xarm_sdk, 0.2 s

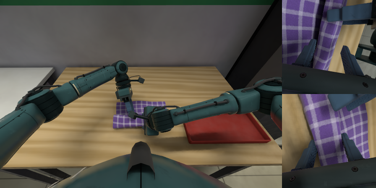R 416 -17 834, 49 25 -83, 86 0 51, 51. L 447 46 866, -53 -24 -81, -83 0 55, 52. Base. Head 0 46. Camera 110 0 1333, 70 0 -72, 0 -100 0
right.set_servo_cartesian([415.9, -16.7, 834.4, 148.5, -12.2, 97.6])
right.set_gripper_position(391)
left.set_servo_cartesian([447.1, 45.5, 865.8, 145.8, -11.8, -82.1])
left.set_gripper_position(402)
base.move(0.0, 0.0, 0.0)
head.move(0.0, 45.7)

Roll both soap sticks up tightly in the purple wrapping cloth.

right.set_servo_cartesian([416.6, -17.6, 829.6, 163.3, -13.2, 94.3])
right.set_gripper_position(308)
left.set_servo_cartesian([436.6, 52.5, 872.0, 160.1, -13.4, -85.2])
